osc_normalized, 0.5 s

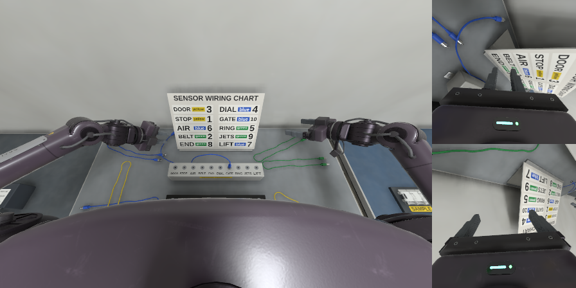R 492 -346 207, 58 55 -60, -60 79 14, 110. L 466 227 157, 41 -49 -77, 62 -48 63, 28. Base. Head 0 60. Camera 121 0 708, 50 0 -87, 0 -100 0

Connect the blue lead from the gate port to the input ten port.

[0.000, 0.000, 0.000, 0.000, 0.000, 0.000, -1.00, 0.248, 0.177, -0.079, -0.286, 0.414, 0.620, 0.49, 0.000, 0.000, 0.000, 0.000, 0.000]
